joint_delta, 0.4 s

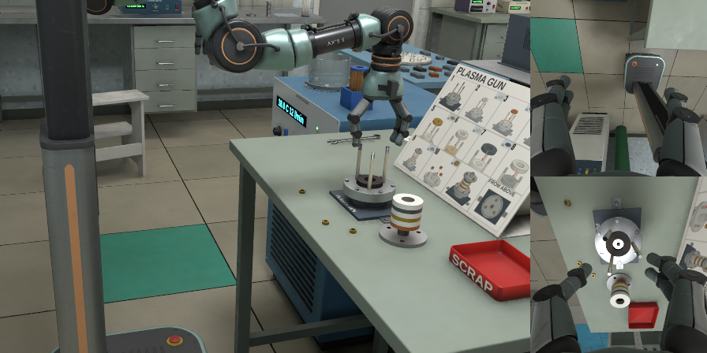R joints 18 10 85 10 -102 -2, 511 -302 157, 0 0 -100, 100 2 0, 76, tips 0 -47 145, 12 47 147, -12 46 147. L joints -23 31 139 30 -110 114, 275 292 224, 0 0 -100, 0 -100 0, 126, tips 0 75 145, 12 -74 147, -12 -74 147. Torso joints 945. Base. Camera -104 -1403 554, 30 88 -37, 95 -30 4

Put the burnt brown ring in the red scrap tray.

R501486503487496502501t500499500i500501500m500500500 L499503500503502502500 B500500500
